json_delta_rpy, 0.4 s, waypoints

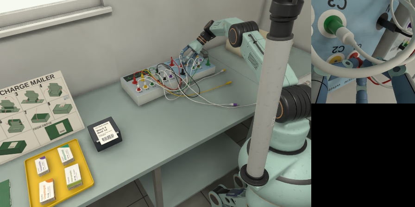R 668 -51 89, 16 70 -69, 19 67 72, 11, tips 0 -17 146, 11 2 145, -12 3 145. Base. Camera -297 667 785, 67 -35 -65, -51 -86 -6

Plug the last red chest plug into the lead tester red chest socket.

{"arm": {"position": {"x": -0.5, "y": -0.8, "z": -6.8}, "rotation": {"roll": 0.0, "pitch": 0.1, "yaw": 0.0}, "grip": 0.00, "thumb": {"thumb_x": 0.0, "thumb_y": -0.5, "thumb_z": 0.6}, "index": {"index_x": -13.5, "index_y": -1.3, "index_z": -6.4}, "middle": {"middle_x": 13.4, "middle_y": -1.5, "middle_z": -6.4}}, "base": {"forward": 0.0, "left": 0.1, "turn_left": 0.0}}
